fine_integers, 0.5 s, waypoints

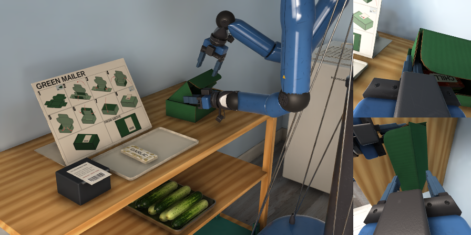R 517 47 200, 34 4 -94, 93 12 34, 69. L 532 160 93, 98 15 -16, 15 -99 3, 6. Base. Camera -524 1486 731, 59 -70 -39, -77 -64 0
51672,4710,19988,19083,21634,3761,6939,53169,15954,9306,-23217,-2068,-19836,620,0,0,0

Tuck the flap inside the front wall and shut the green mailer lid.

53067,4935,15893,19751,22383,2455,6939,53196,15932,9325,-23197,-2068,-19852,0,11,22,3
